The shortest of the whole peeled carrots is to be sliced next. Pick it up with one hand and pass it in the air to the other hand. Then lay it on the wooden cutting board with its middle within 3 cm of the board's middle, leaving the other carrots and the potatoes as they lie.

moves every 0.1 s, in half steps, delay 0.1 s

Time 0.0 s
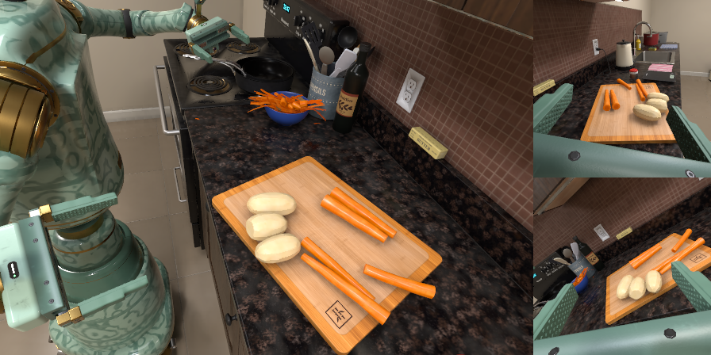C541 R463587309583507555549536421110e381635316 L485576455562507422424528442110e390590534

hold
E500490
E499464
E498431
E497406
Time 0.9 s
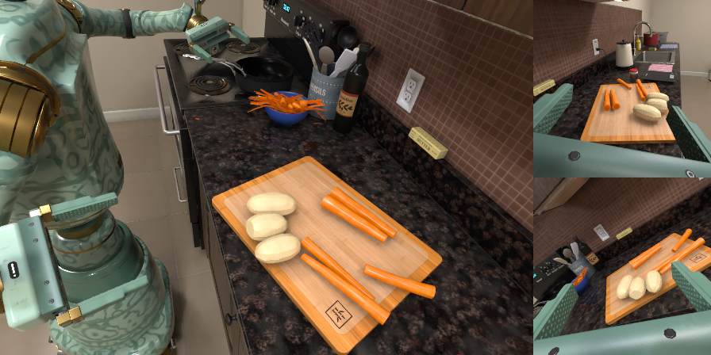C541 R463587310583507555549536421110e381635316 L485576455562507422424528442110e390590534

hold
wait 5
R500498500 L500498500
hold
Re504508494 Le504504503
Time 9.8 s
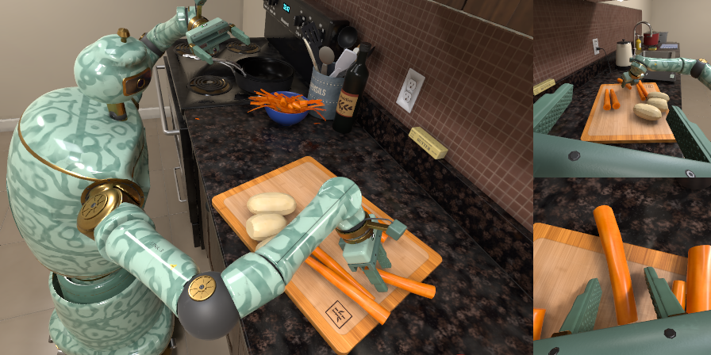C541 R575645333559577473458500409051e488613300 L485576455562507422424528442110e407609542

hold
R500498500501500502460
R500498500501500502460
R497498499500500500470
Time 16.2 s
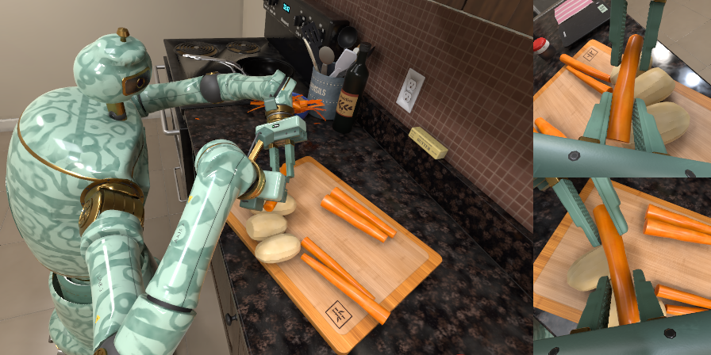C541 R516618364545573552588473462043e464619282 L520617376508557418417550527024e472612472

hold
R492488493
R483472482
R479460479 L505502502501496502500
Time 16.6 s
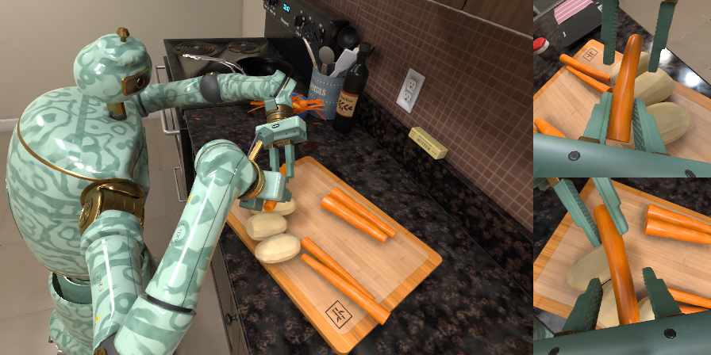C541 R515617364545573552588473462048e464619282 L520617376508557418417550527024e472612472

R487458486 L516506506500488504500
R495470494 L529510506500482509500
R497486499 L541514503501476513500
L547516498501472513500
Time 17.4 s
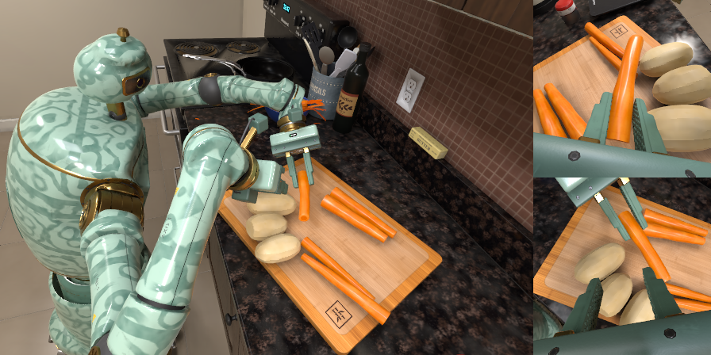C541 R512609360545573552588473462048e464616282 L534623377522560424407537502024e472611466

L536530492500470513500
L531530495501474513500
L520528495502478510500
L510520498501486506500
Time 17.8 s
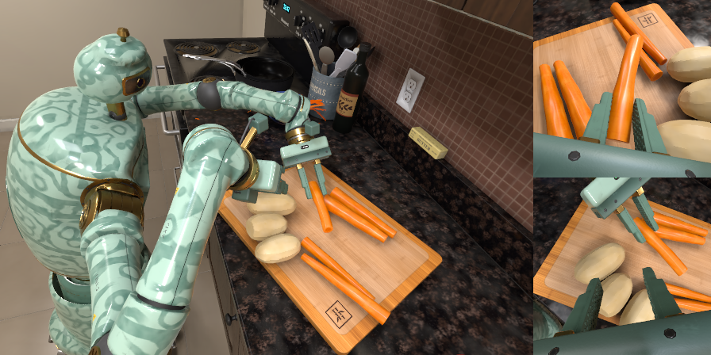C541 R512609360545573552588473462048e464616282 L543630375531564429405527483024e471611459

L504508500
L500500500500498500500
L497498499
L497498499500500500500
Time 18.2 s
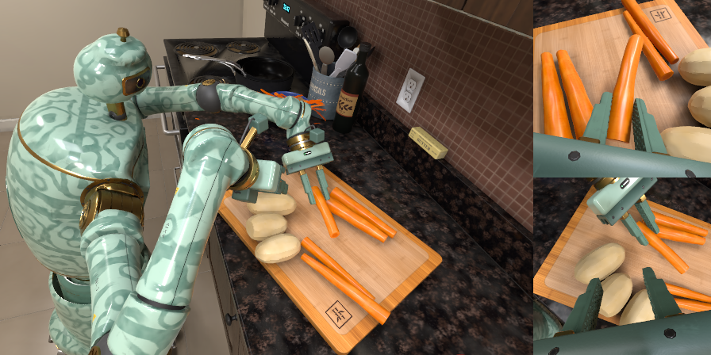C541 R512609360545573552588473462048e464616282 L544633375534565432406524476024e471612458

L497508499
L498528496
L500542496e503514507
L500544496
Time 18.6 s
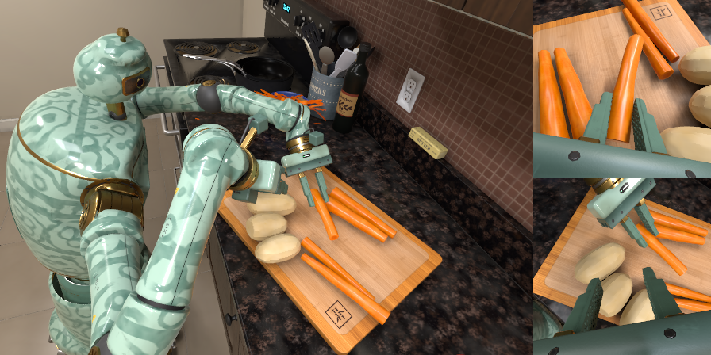C541 R512609360545573552588473462048e464616282 L544635374533565432406524476024e472613458

L497538499
L497528499
L498516501
L497506499
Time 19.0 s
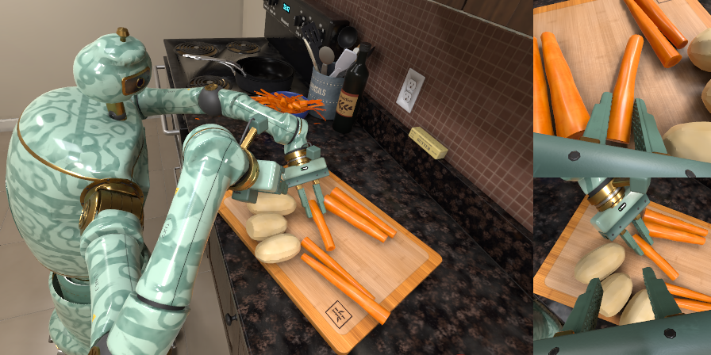C541 R512609360545573552588473462048e464616282 L544644373534565432406524476024e472616460

hold
hold
L497506499503502501512
hold
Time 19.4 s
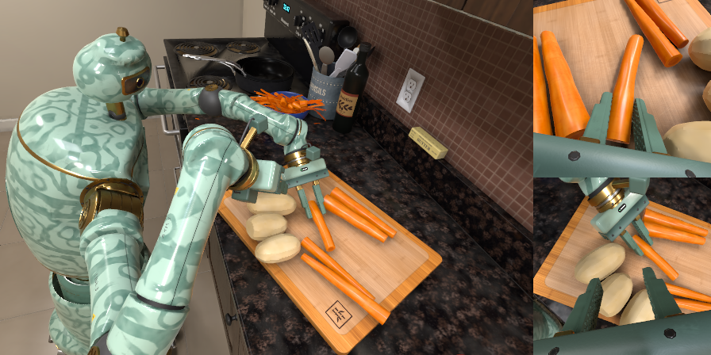C541 R512609360545573552588473462048e464616282 L544644374534564431406524476028e472617460

hold
hold
L491504500
L481478516
L469448539
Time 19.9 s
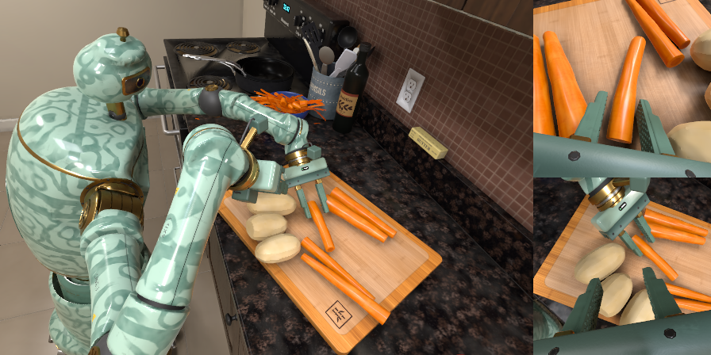C541 R512609360545573552588473462048e464616282 L545644374534564431406524476035e472617460

L465420558
L465416563500500500518
L473428555
L480444542
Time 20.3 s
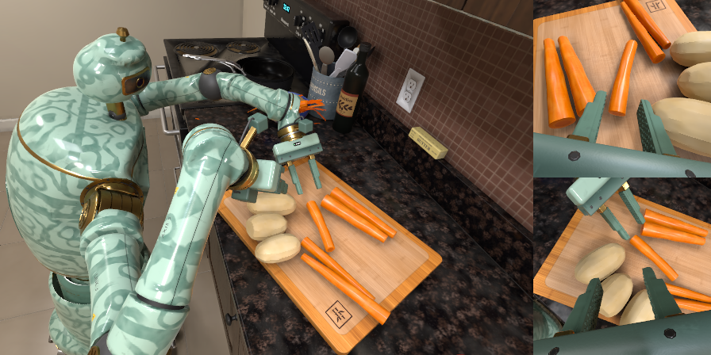C541 R512609360545573552588473462048e464616282 L538630384534565432406524476051e470608474

L489466523
L495486509
hold
hold
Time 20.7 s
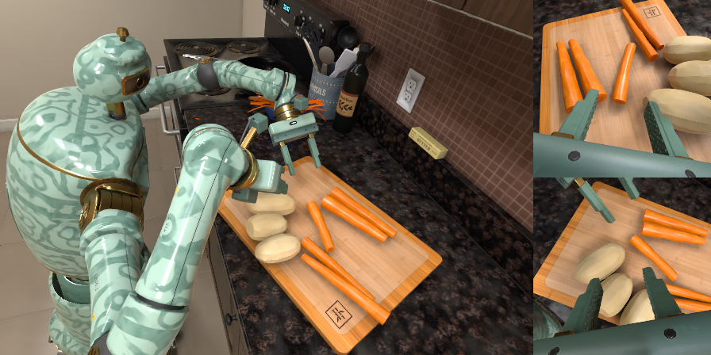C541 R512609360545573552588473462048e464616282 L536622390534565432406524476054e469604479

hold
hold
hold
hold
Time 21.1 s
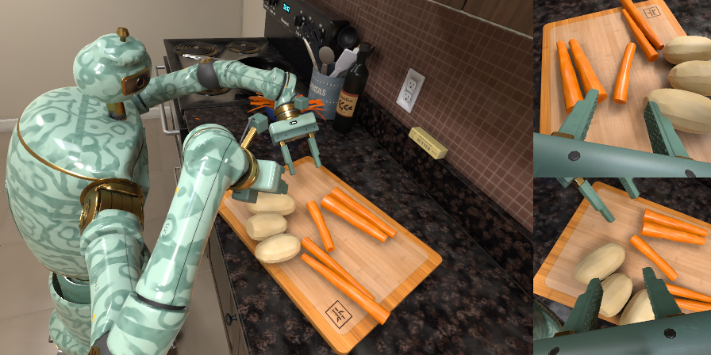C541 R512609360545573552588473462048e464616282 L536622390534565432406524476054e469604479

hold
hold
hold
hold
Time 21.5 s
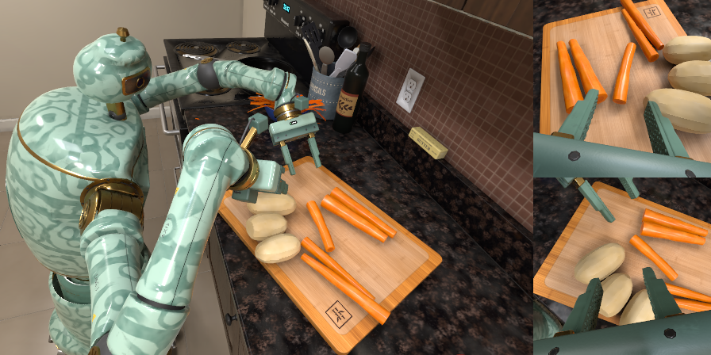C541 R512609360545573552588473462048e464616282 L536622390534565432406524476054e469604479

done
